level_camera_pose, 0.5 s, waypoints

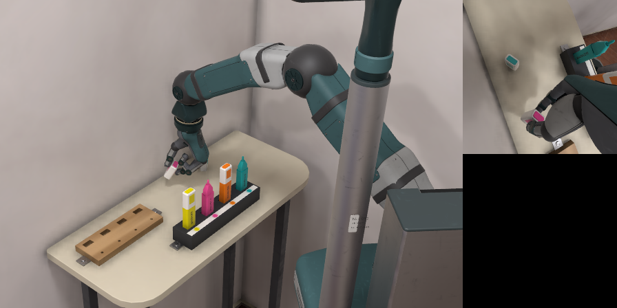R -101 1018 1447, -62 77 15, 76 63 -14, 6, tips 15 32 124, 16 61 126, 6 44 68. Base. Camera 1083, 2 56 83, 100 -3 0
R475754612438577515576563486006t500500500i500500500m500500500 B500500500

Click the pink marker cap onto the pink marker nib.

R481746603439576478562563547000t500504499i500496499
